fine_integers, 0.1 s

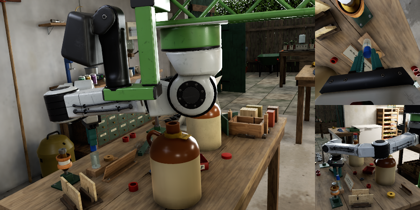R 802 -334 145, 0 0 -100, 66 -75 0, 24. Base. Camera 251 664 551, 24 -94 -24, -97 -23 -8
80231,-33429,14463,-29370,-11054,20,2402,0,0,0

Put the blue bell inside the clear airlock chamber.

80177,-33362,13823,-29381,-11054,8,1819,31,8,1
